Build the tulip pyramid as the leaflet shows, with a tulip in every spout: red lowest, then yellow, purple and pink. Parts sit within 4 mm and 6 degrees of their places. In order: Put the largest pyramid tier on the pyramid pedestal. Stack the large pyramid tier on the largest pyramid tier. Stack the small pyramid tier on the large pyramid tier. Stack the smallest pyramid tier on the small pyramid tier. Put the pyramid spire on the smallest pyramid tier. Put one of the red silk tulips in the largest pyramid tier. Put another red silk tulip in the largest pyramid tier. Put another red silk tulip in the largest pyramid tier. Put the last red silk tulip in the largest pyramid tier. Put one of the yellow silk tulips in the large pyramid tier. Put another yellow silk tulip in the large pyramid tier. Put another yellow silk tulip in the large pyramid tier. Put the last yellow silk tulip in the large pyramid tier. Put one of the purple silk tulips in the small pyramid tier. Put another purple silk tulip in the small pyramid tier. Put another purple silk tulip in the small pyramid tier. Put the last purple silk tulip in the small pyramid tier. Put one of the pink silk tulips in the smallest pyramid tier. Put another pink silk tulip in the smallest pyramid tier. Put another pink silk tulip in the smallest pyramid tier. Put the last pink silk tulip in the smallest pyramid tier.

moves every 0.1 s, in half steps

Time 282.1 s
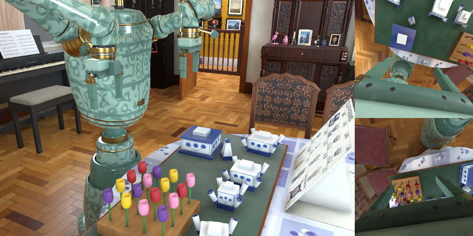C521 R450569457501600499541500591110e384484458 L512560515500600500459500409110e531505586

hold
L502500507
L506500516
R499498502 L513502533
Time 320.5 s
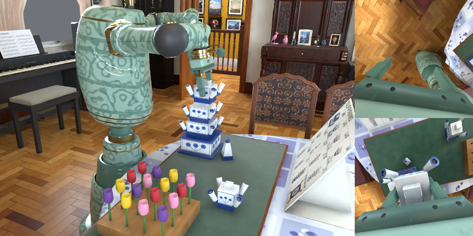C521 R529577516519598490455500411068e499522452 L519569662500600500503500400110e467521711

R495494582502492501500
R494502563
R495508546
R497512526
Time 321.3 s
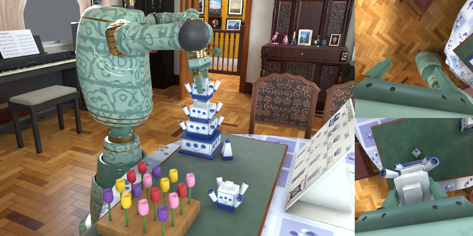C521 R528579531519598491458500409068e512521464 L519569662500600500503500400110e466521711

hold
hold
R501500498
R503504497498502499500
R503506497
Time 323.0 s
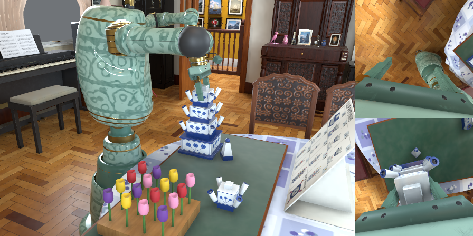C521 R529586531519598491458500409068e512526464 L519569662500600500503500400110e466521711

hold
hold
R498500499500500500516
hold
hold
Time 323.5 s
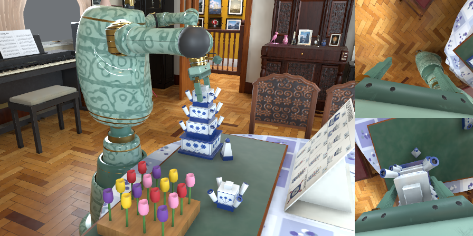C521 R529586530520598491458500409084e512526464 L519569662500600500503500400110e466521711

hold
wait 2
R500490500
R500476500
R500458500
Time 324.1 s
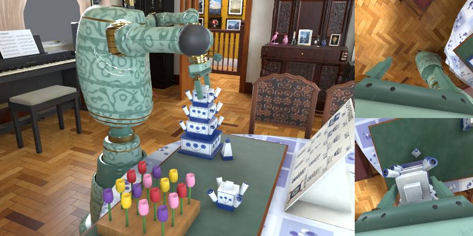C521 R529583530519598491458500409084e512525464 L519569662500600500503500400110e466521711

R498444499
R500444500
R503454497
R512470481
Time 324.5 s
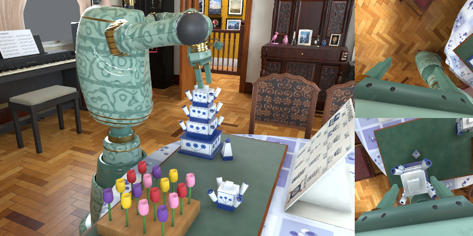C521 R530573530520598491458500409084e511517463 L519569662500600500503500400110e466521711

R522484461502502501500
R531496438504506499500
R538504420504508499494
R538512405506510500500
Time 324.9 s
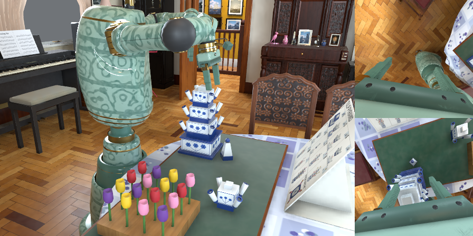C521 R537572516519598493454503411078e501520454 L519569662500600500503500400110e466521711

R536518400507510498500
R529524396505510497500
R520530395505508497500
R510536396505506497500
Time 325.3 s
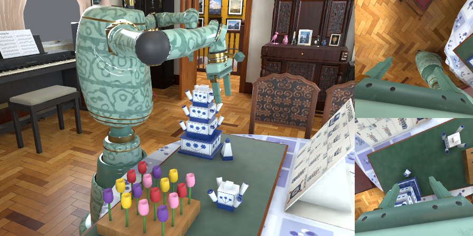C521 R543578494520598497448508415078e485527443 L519569662500600500503500400110e466521711

R501540398503504497500
R492546400
R487550402
R486554404498498501500
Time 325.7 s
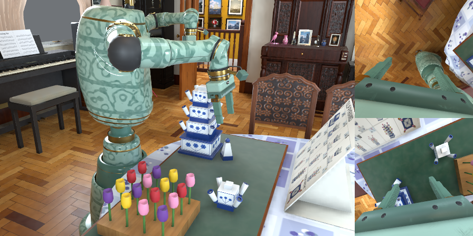C521 R541588472520598498448509415078e469530438 L519569662500600500503500400110e466521711

R486558404496496501500
R488560407496494501500
R490560407496492501500
R495562411494490500500
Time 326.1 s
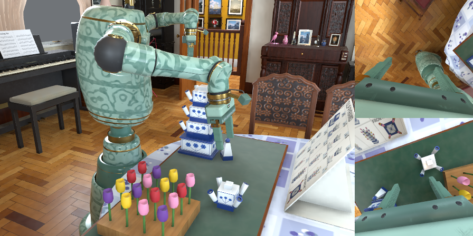C521 R539601452519598495452505412078e460531437 L519569662500600500503500400110e466521711

R500564416492488500500
R504562428492490500500
R506556443494492500500
R505548462496494501500
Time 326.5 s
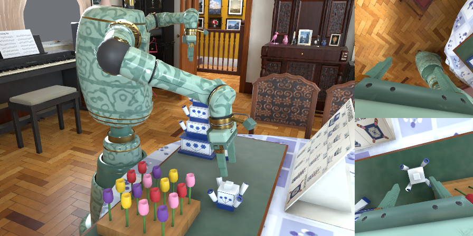C521 R540614438519598492458500409078e462532437 L519569662500600500503500400110e466521711

R505540476
R503530490
R501518498
R499510502
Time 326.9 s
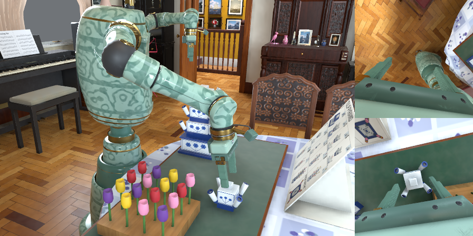C521 R540620436519598491459500409078e465534437 L519569662500600500503500400110e466521711

R499506502
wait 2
R500498500
hold
R500500500
R502508501
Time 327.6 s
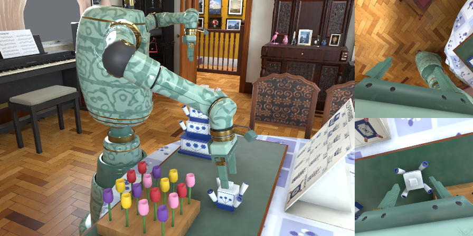C521 R540621436519598491459500409078e465534437 L519569662500600500503500400110e466521711

R503518503499500498500
R504534501
R502548501
R500552500
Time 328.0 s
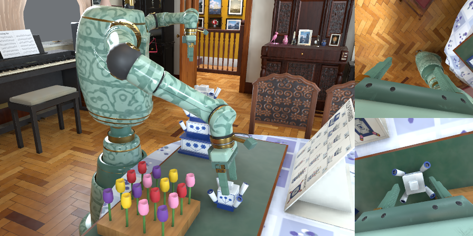C521 R541628436520598491459500409078e468536438 L519569662500600500503500400110e466521711

R500548500e526510505
R498534499
R500518500
R498510501
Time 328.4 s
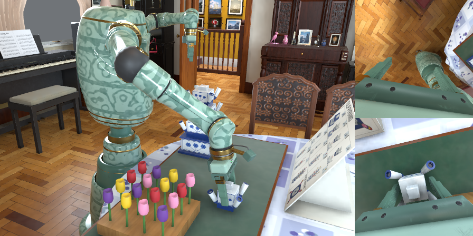C521 R541635436520598491459500409078e472538439 L519569662500600500503500400110e467521711

hold
hold
R500498500500500500466
hold
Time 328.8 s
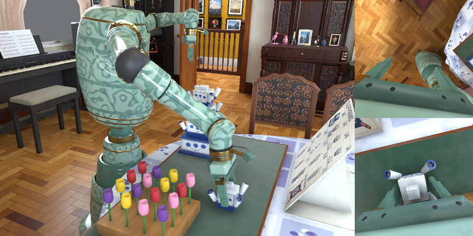C521 R541636436520598491459500409064e472538439 L519569662500600500503500400110e467521711

hold
hold
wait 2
R500488500
R500476500
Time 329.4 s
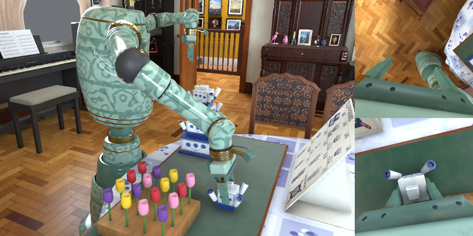C521 R541635436520598491459500409054e472538439 L519569662500600500503500400110e467521711

R498456506
R495436515500496500500
R494418527502484499500
R492408541504476499500
